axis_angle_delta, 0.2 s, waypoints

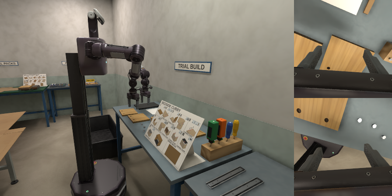R 348 -65 165, 0 -1 -100, 61 -80 0, 90. L 485 133 141, 0 1 -100, 52 -85 -1, 90. Base. Camera 255 -1317 556, 16 96 -24, 99 -17 0

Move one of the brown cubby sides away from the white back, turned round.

right position: -1.3 3.3 -3.6; rotation: 0.00 0.01 -1.00 7.7
left position: 0.6 -2.3 -4.0; rotation: -0.06 -0.02 -1.00 8.5
base: 0.0 0.0 0.0
